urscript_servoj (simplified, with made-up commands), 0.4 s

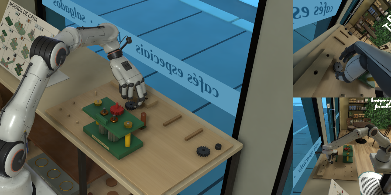R joints -22 43 67 -66 102 87, 707 123 55, 0 0 -100, 3 -100 0, 54, tips 22 28 176, 33 104 178, 9 103 178, -14 57 94, -30 55 84. Torso joints 506. Base. Camera -379 -1063 1176, 58 58 -57, 73 -68 5
servoj([-0.3905, 0.7575, 1.1770, -1.1593, 1.7854, 1.5141])
rq_move(154)
set_thumb([0.022, 0.028, 0.176])
set_index([0.033, 0.104, 0.178])
set_middle([0.009, 0.103, 0.178])
set_ring([-0.014, 0.057, 0.094])
set_little([-0.030, 0.055, 0.084])
set_torso([0.506])
set_base([0.000, 0.000, 0.0000])

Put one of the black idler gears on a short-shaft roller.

servoj([-0.3907, 0.7771, 1.1995, -1.1400, 1.7351, 1.5595])
rq_move(176)
set_thumb([0.022, 0.033, 0.176])
set_index([0.033, 0.096, 0.178])
set_middle([0.009, 0.096, 0.177])
set_base([0.000, 0.000, 0.0001])
